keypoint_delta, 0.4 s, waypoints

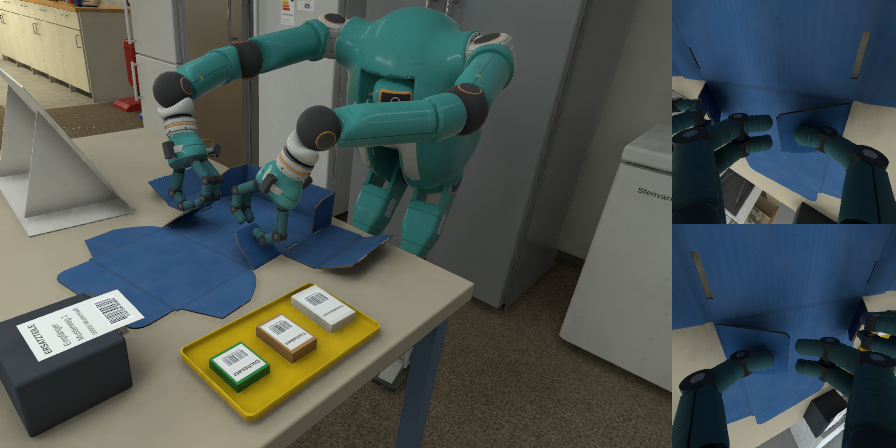R -238 401 827, 27 86 -43, 78 -46 -43, 20, tips 0 -18 127, 12 19 128, -12 19 128. L -130 404 761, -50 86 9, 66 44 -61, 20, tips 0 18 127, 12 -19 129, -12 -19 128. Base. Camera 443, 3 45 89, 100 -7 0

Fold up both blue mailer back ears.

R505523497506499495525478488t500490505i500504502m500505502 L496522501492500507479480522t500510505i500496502m500496502
